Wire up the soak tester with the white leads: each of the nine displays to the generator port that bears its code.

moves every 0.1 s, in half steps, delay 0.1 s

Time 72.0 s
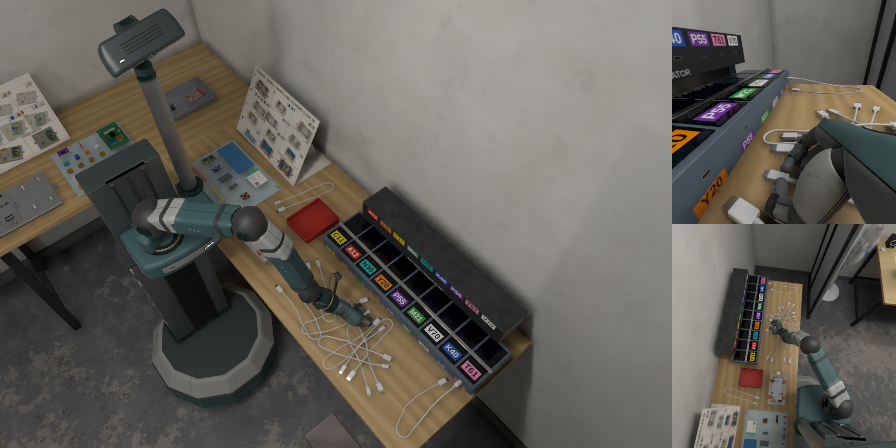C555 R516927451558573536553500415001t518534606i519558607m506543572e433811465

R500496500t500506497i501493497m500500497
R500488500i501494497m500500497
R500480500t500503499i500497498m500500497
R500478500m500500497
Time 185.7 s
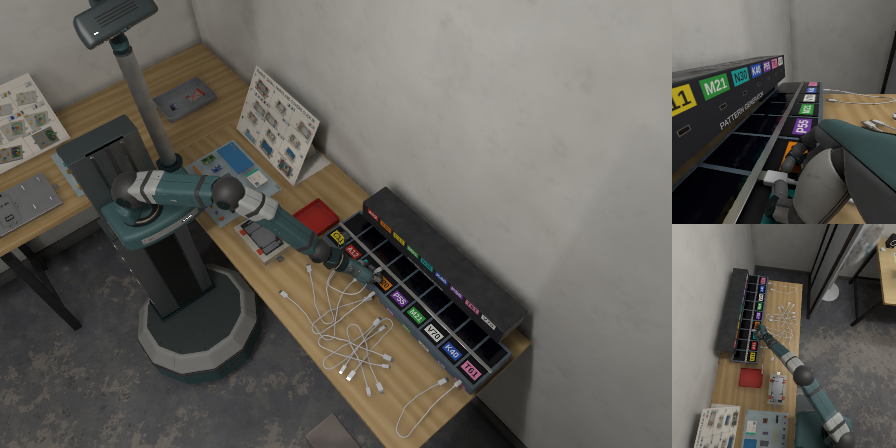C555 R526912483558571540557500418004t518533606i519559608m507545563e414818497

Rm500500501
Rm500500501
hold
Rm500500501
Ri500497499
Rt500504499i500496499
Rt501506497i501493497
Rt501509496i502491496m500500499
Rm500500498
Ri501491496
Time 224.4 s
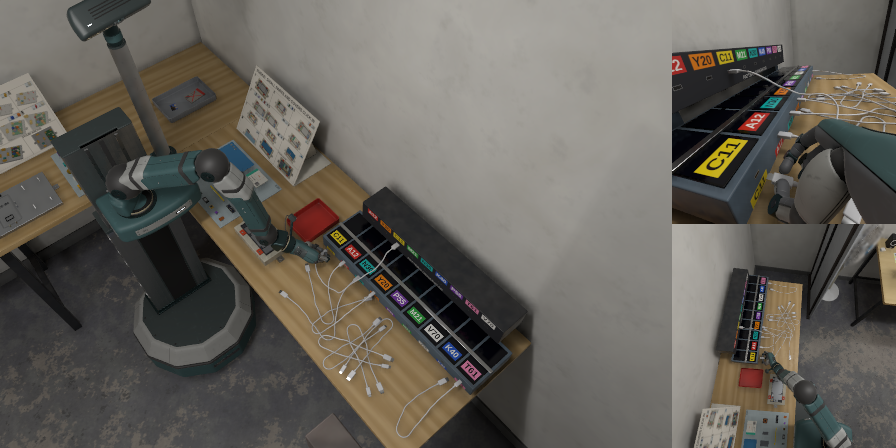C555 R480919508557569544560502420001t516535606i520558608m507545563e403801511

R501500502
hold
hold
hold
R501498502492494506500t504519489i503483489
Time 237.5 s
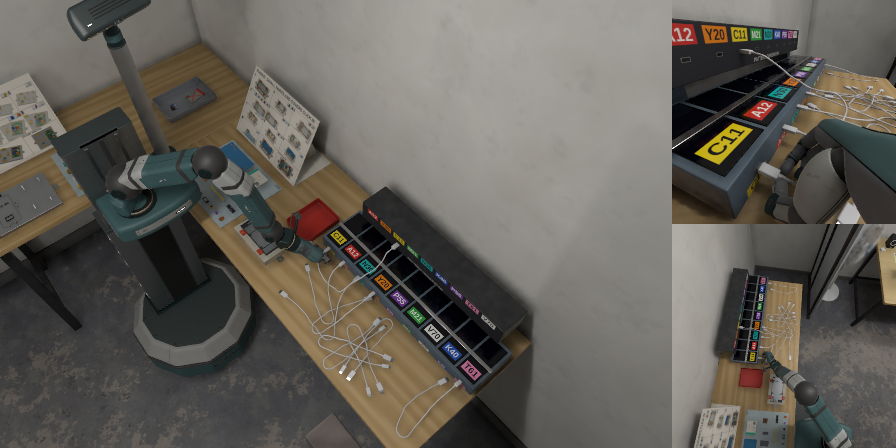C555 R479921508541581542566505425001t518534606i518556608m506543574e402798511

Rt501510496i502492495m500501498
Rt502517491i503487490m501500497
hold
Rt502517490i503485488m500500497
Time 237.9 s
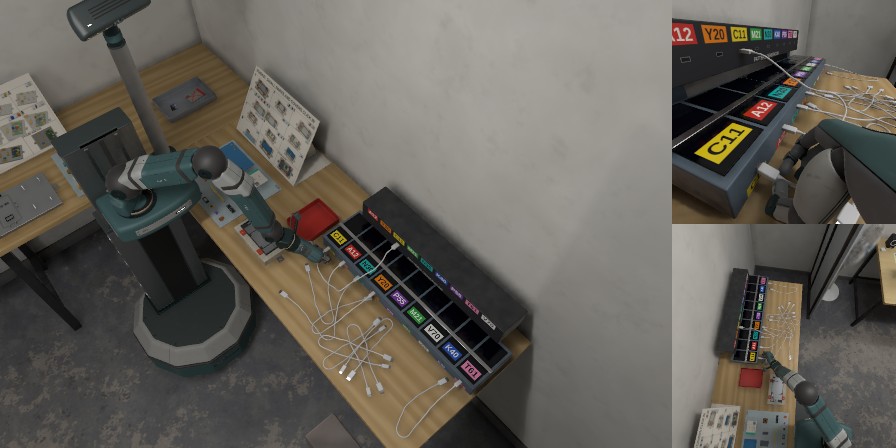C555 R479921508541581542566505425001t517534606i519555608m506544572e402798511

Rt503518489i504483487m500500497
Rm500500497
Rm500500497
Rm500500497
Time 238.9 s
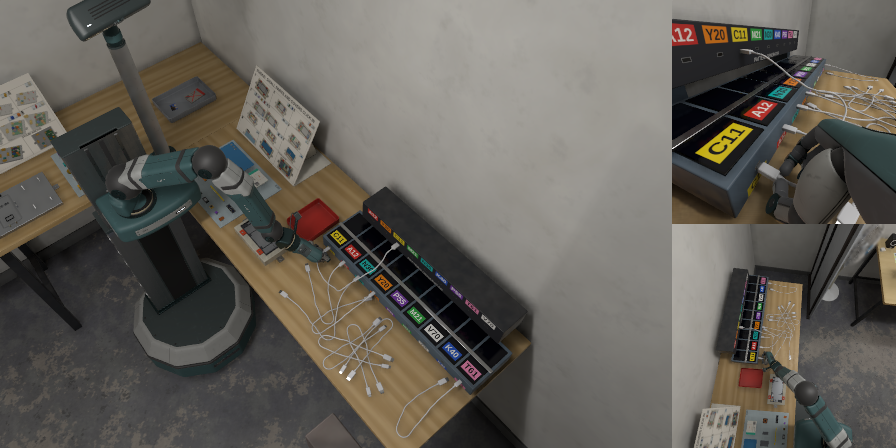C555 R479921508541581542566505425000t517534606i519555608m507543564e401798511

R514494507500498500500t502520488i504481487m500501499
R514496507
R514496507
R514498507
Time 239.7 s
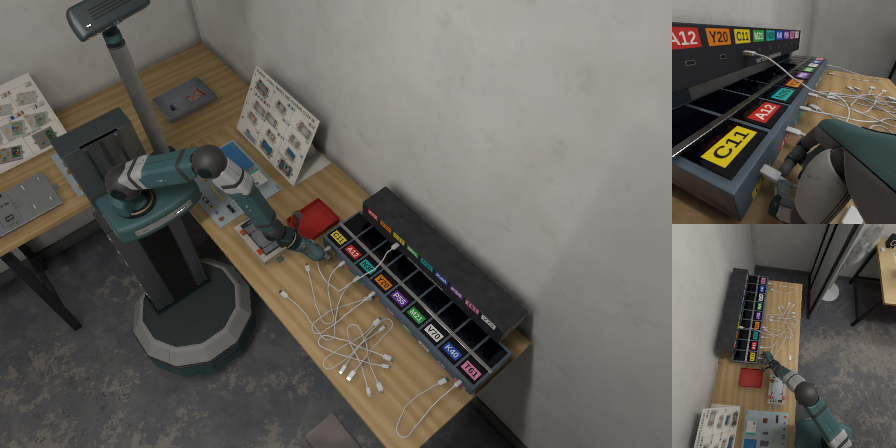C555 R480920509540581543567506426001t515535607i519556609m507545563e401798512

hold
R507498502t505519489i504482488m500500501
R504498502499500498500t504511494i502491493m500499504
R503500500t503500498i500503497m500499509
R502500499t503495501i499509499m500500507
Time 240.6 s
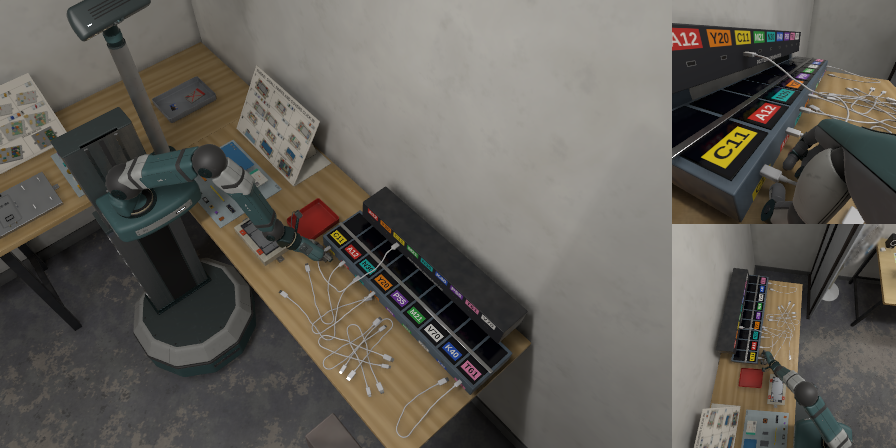C555 R480920509541581542567505426012t518528608i517565608m507544572e401798512

Ri500499500
Rt500501500
R500498500t499496500i499504500
R498494501
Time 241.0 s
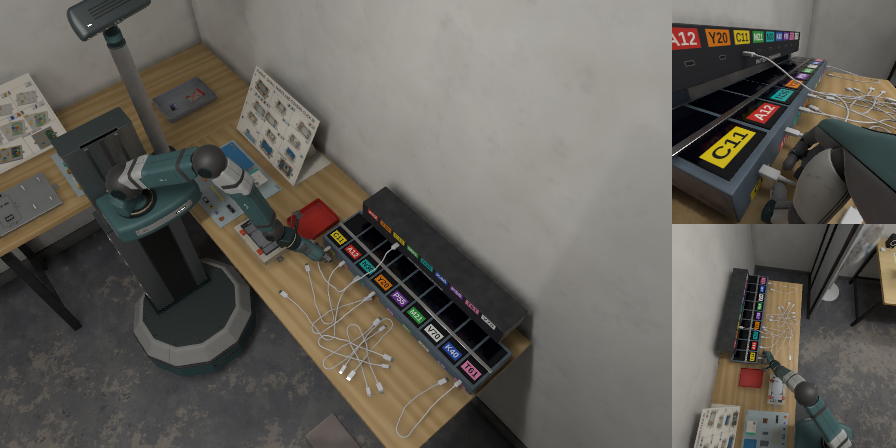C555 R480920509541581542567505426011t518528606i517565608m507543574e401798511

R496488498
R487476490500502500500
R475468479497502503500
R458470462491500505500
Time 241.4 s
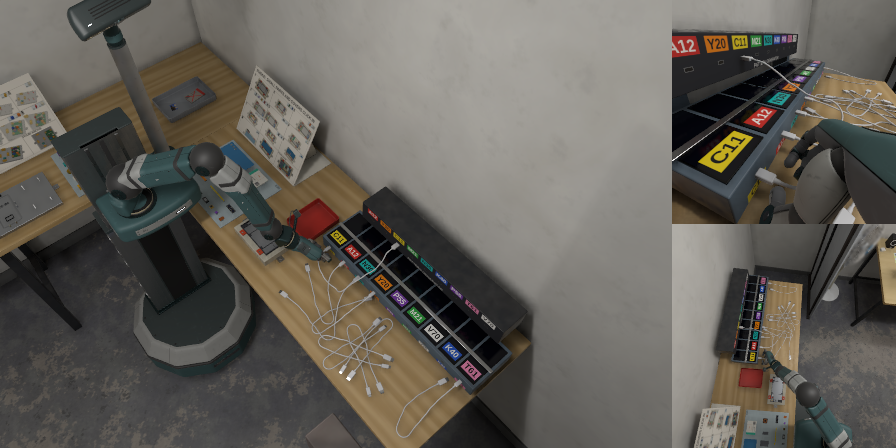C555 R478917507541581542566505425016t517525606i517569608m507543575e400795511

R441480450485496507500
R432492445479492509500
R433498446476488512500
R449502459477484513500
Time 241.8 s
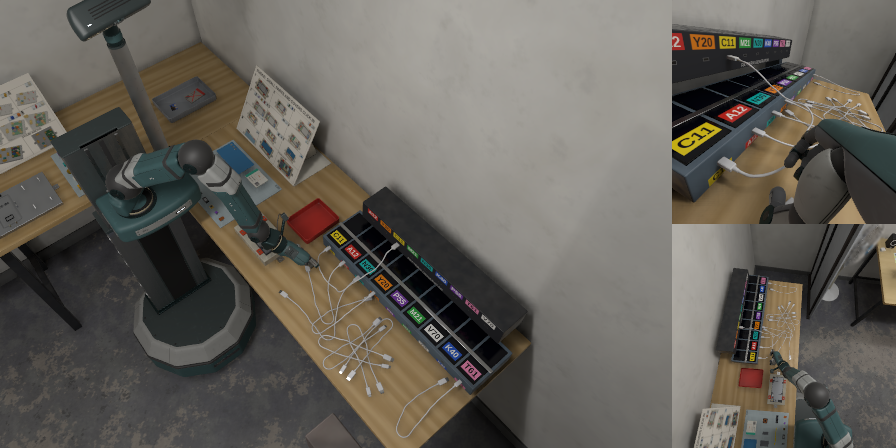C555 R466913497535587533569500427016t517525606i517569608m507543575e395788507

R467506475476480515500
R486508489477474513500
R496508495477472513500
R499508498477472513500
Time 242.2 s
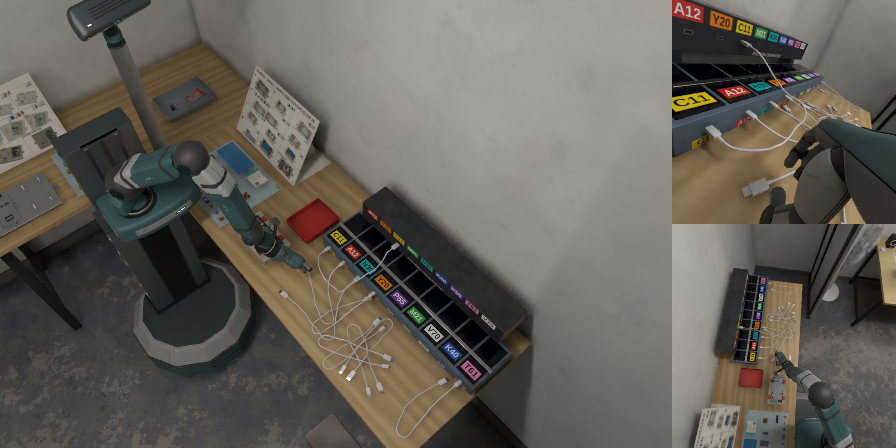C555 R460915492522595522580495440016t517525606i517569608m507543575e392785504

R500508500477472513500
R501508502479470512500
R503508503479470512500
R507508505479470512500
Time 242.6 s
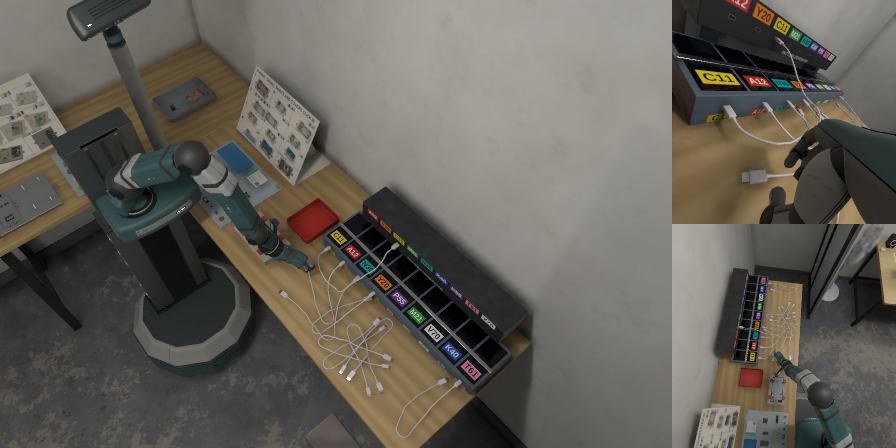C555 R459917492510599510591495458016t517525606i517569608m507543575e393786504

R511510507480470511500
R512510511480470511500
R513508513482472510500
R510506510488480507500
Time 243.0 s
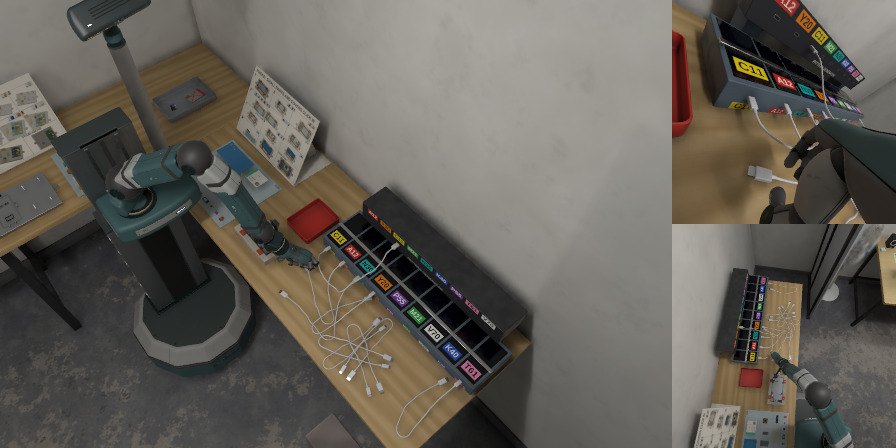C555 R461919493502600497598498480016t517525606i517569608m507543575e394787505

R507504505492486506500
R503502503
hold
hold
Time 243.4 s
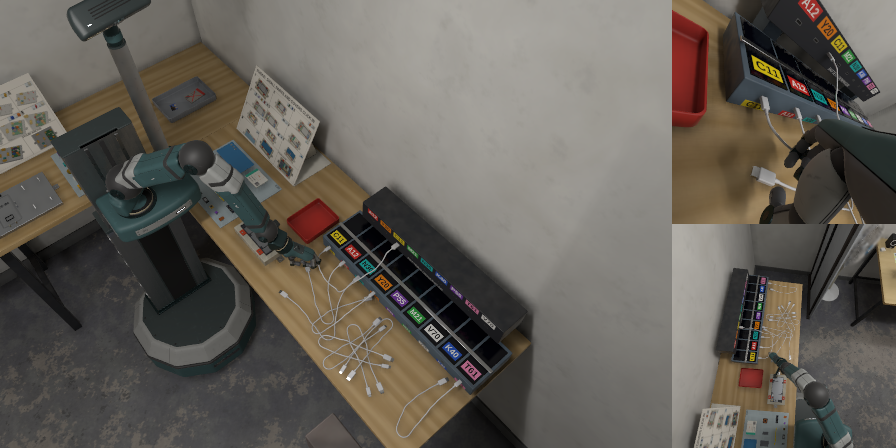C555 R462920493498600492599501488016t517525606i517569608m507543575e395788507

hold
R503502500502504499500
R504506499506508498500
R507512496509514498500
R508518494510516497500
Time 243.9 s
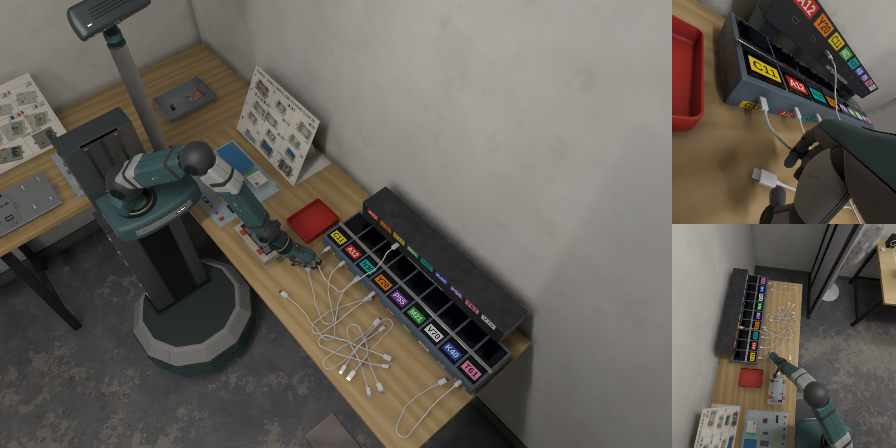C555 R463920494499600494599500484016t517525606i517569608m507543575e395789506

R506522495509514498500
R503524497506508498500
R502522499
R500518500
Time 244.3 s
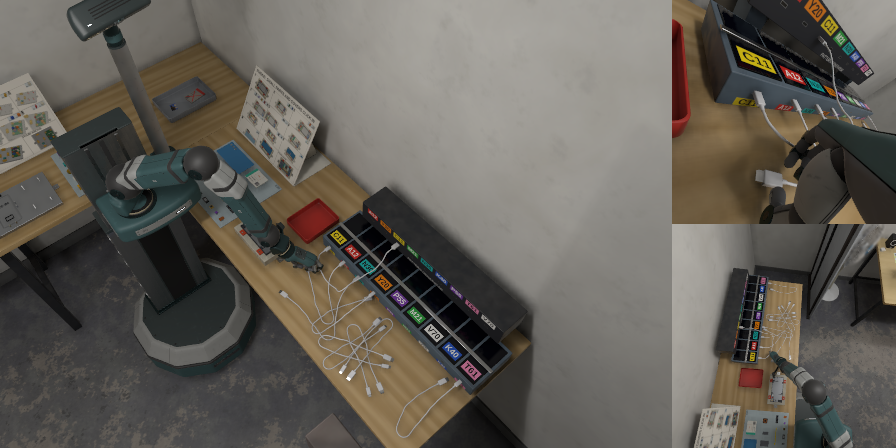C555 R464925493500600500597500476016t517525606i517569608m507543575e397793505

R502512499
R500508500
hold
hold
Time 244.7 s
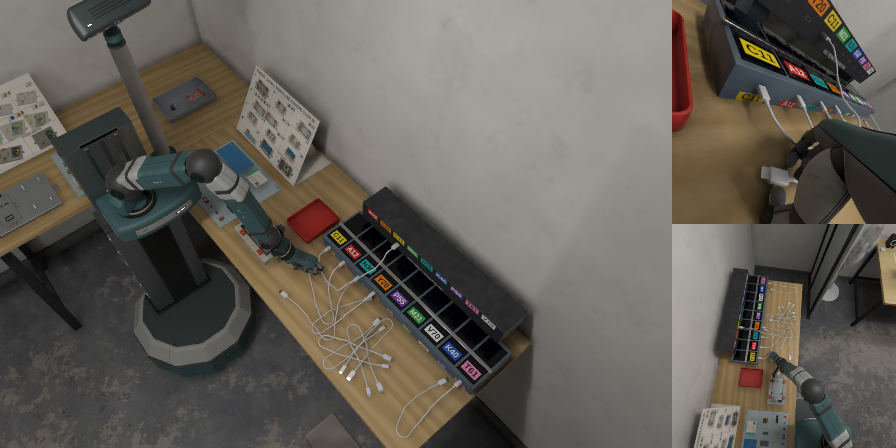C555 R464927493501600500597499476016t517525606i517569608m507543575e399795505

Rt501505500i501495500
hold
Ri501495500
Rt500502500i500495500
Rt500501500i500495500
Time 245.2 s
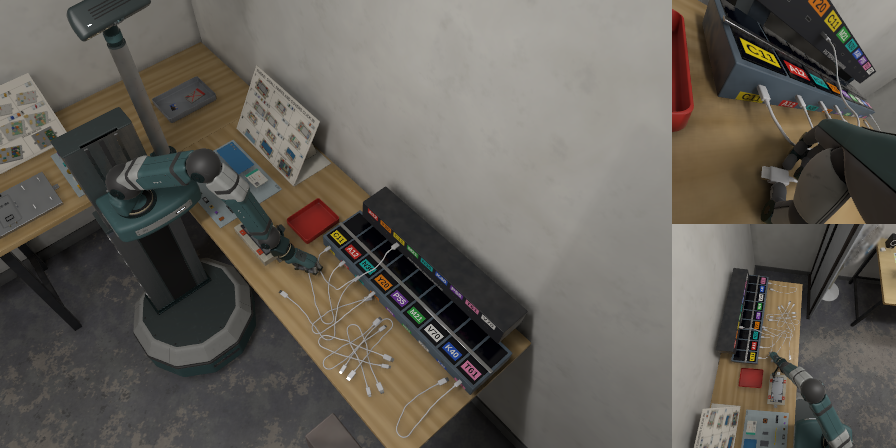C555 R464927493500600500597499476009t518530606i518563608m507543575e399795505

Rt500502500i500495500
Rt500499500i500499500
Rt500503498i501496498m500500498
Rt500507497i501493497m500500497
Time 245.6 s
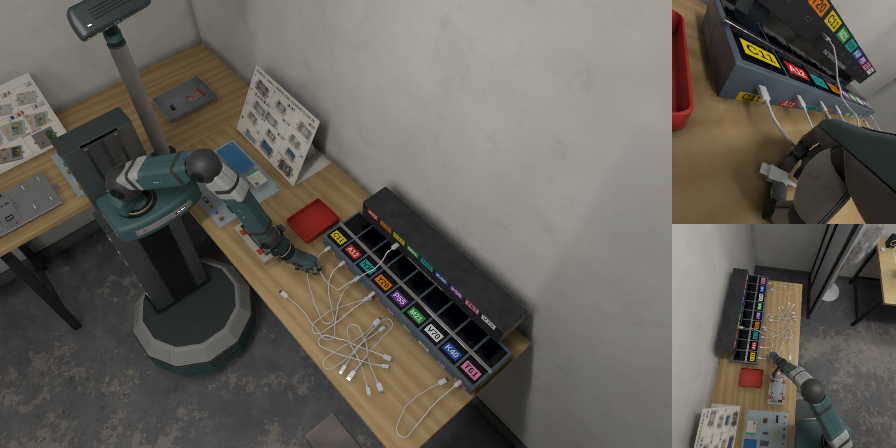C555 R464927493501600500597499476007t518530606i518560608m507543575e399795505

Rt501509497i502492496m500500497
Rt501508497i502492496m500500497
R500498500t501508497m500500497
R500494500i501491496m500500497
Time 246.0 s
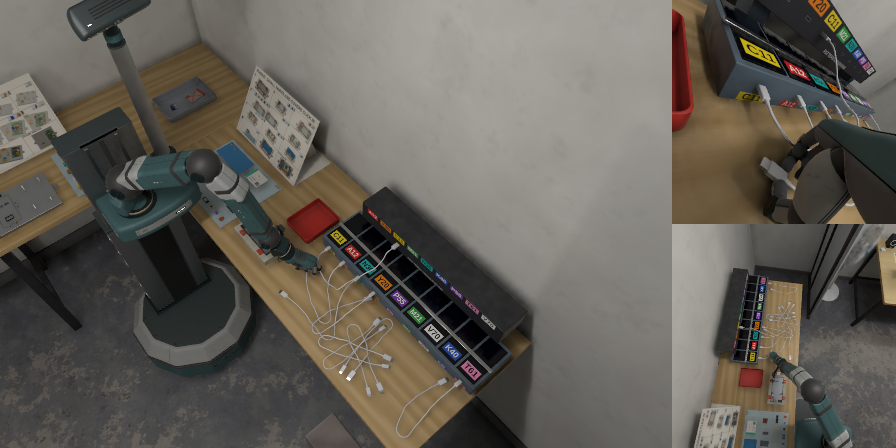C555 R464927493500600500597499476004t518532606i519559608m507543571e399795505

R500486500m500500497
R500480500t500508496m500500497
R500480500
R500484500t500509496i502490495m500500497
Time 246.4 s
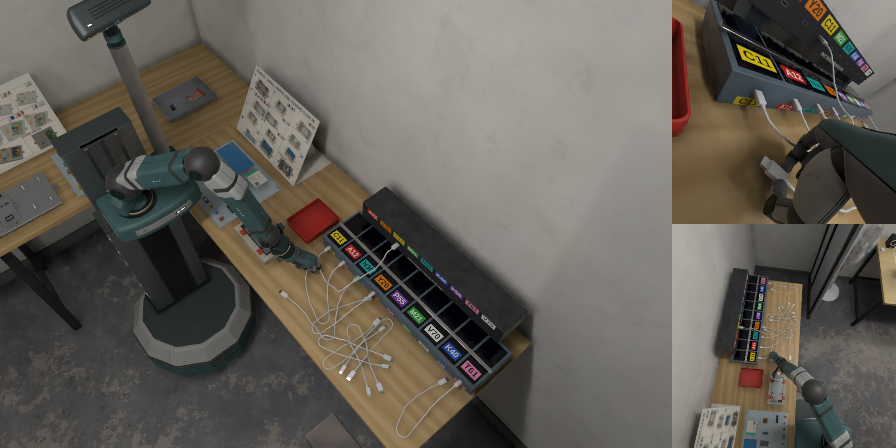C555 R464924493501600500597499476004t518533606i518559608m507543567e398793505

hold
hold
Rm500501498
hold
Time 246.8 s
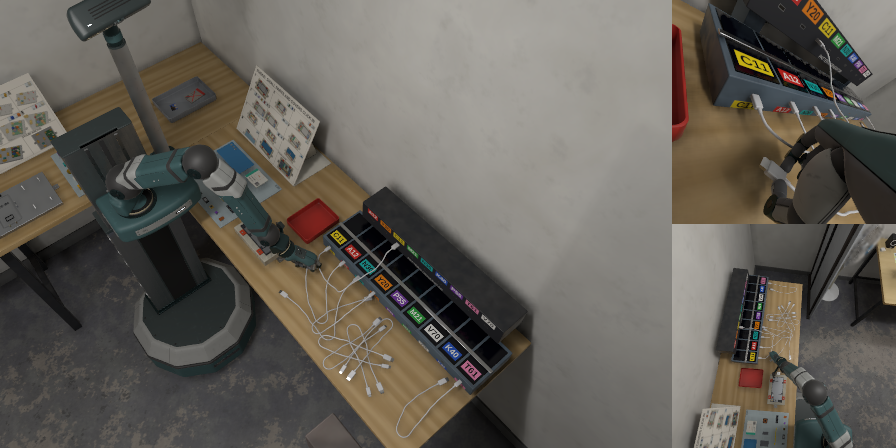C555 R464923493501600500597499476004t518533607i519559608m507544564e397792506

R499498498
R500486497502504499500t500508496i501491495m500501499
R502468499503506497500t500507497i501492496
R505442496507510496500
R507420496509514495500t500506497
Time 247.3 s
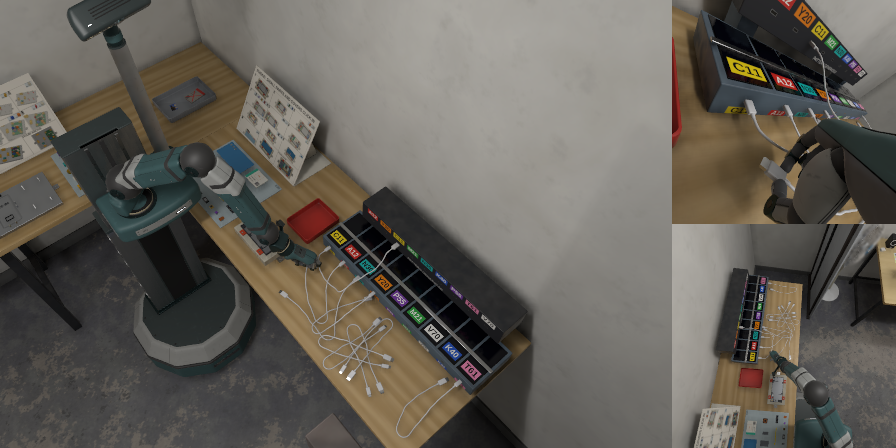C555 R465919493502600501597499474004t518533607i519559608m507545562e396789506

R513410497512518493500
R518416500514520491500
R536440509518522490500i500493496
R554464518521522488500
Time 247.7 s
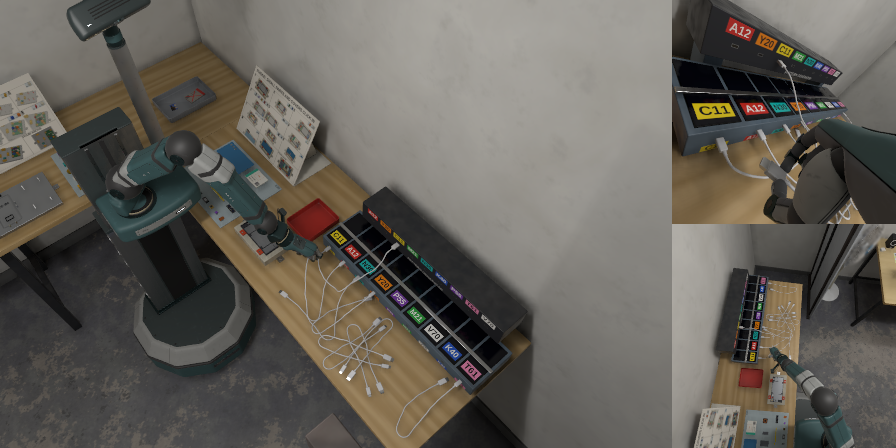C555 R468901493508599510592496461004t518533607i519559609m507545562e388779507

R568486530523522487500
R573498536524522485500
R573510539524522485500
R571520540525520487500
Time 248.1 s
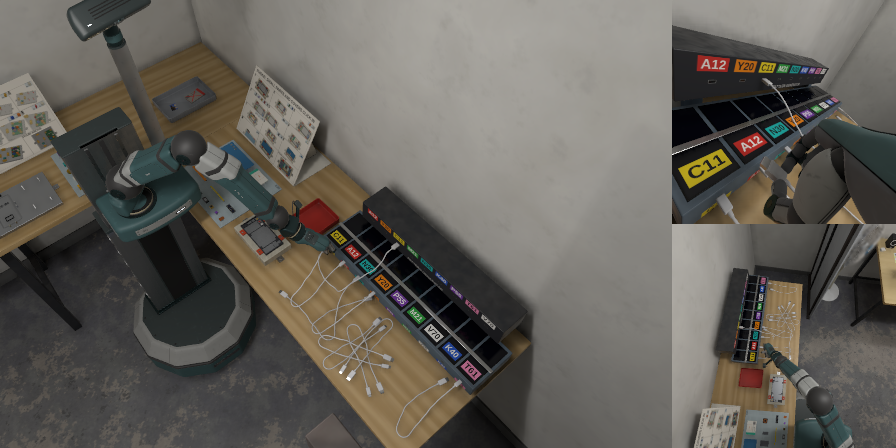C555 R484899501521594526583497445005t518533607i518559608m507545562e393783510

R569536537524518488500
R563548536521516488500
R547550529518514488500
R535542523515512487500
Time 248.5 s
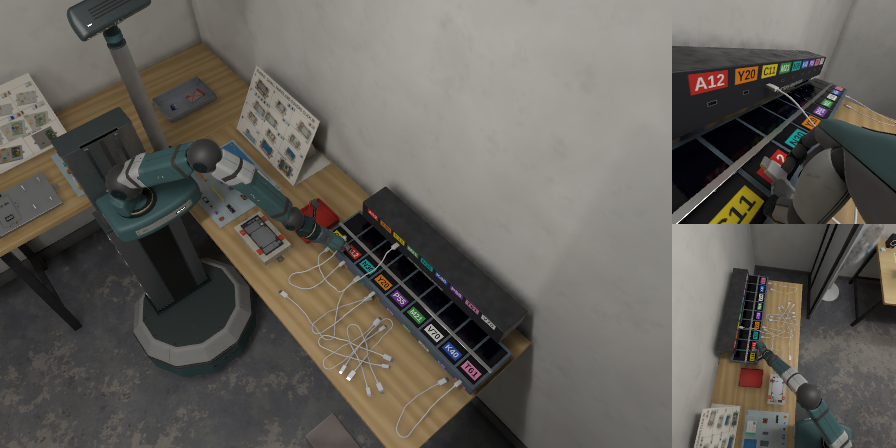C555 R497906508531588536577500436005t518533607i518559608m507545562e399793512

R520530515514512486500
R510518510516514485500
R504512507518516480500
R502506506519516479500
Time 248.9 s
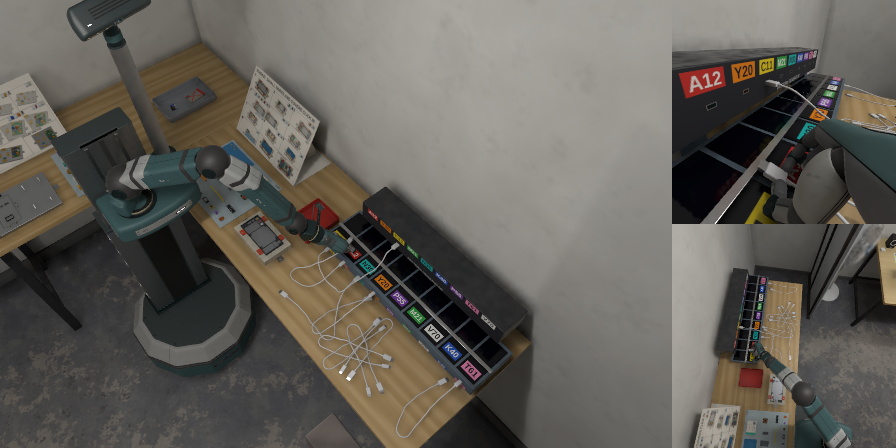C555 R501911511543580542570500429005t518533607i518559608m507545562e403801514

R501506504516512485500
R503502503510508490500
hold
hold
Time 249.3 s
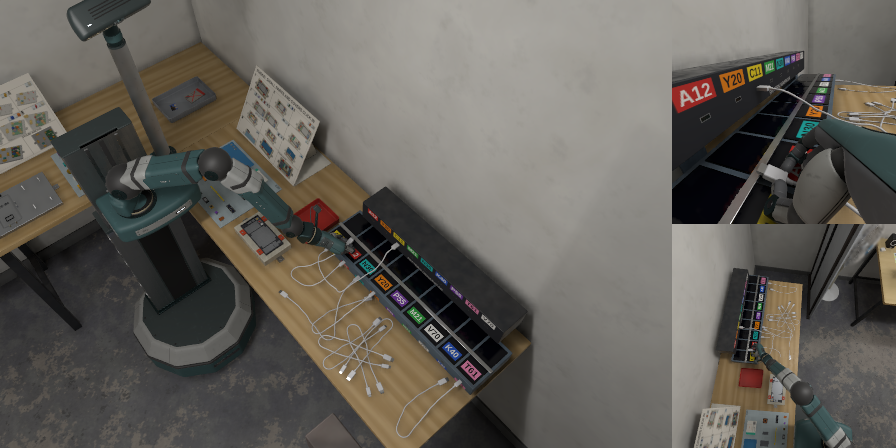C555 R502912512554571546565500424005t518533607i518559608m507545562e404804514

R500502500502500499500
hold
hold
R500500500500500500500
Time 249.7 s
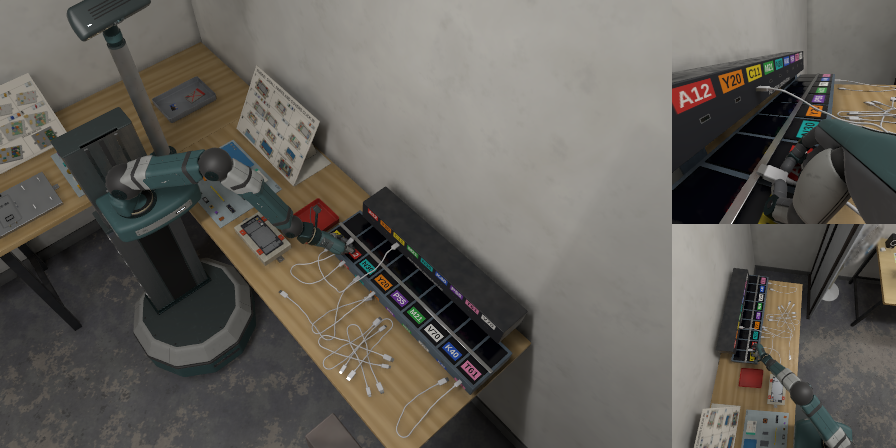C555 R502912512554570546564500423004t518533607i518559608m507545562e404804514

hold
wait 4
R500496500t499508496i502491495
R500494500i502490495
R500486500
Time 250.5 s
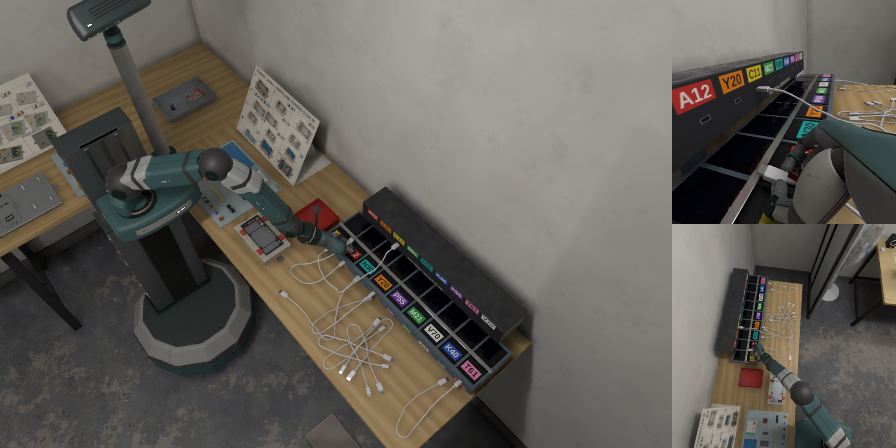C555 R502911512554570546564500423004t518533607i518559608m507545562e404804514

R500480500498498501500
R500480500
R500484500498498501500
hold
